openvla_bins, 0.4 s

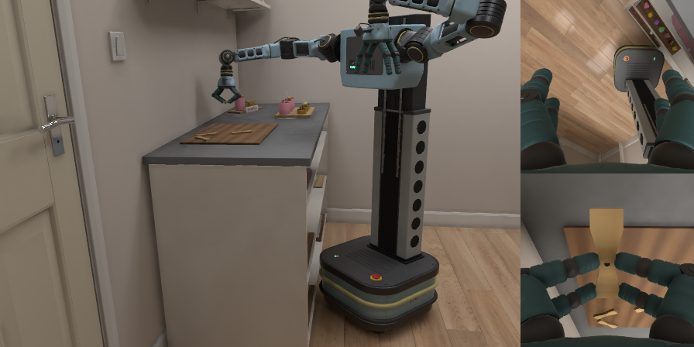R -158 -324 2106, 0 99 12, 98 2 -19, 10, tips 19 -13 108, 19 13 108, -19 18 108, -19 -18 109. L 354 -315 1350, 4 96 27, -53 -21 82, 112, tips 19 66 131, 19 -66 131, -19 -66 131, -19 66 131. Base. Camera 1171, -4 -96 -27

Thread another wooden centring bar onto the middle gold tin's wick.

137 108 138 137 84 116 0 128 128 128 128 128 128 128 128 128 128 128 128 128 128 128 128 128 128 255 128 128 128 128 128 128 128 128 128 128 128 128 128 128 128
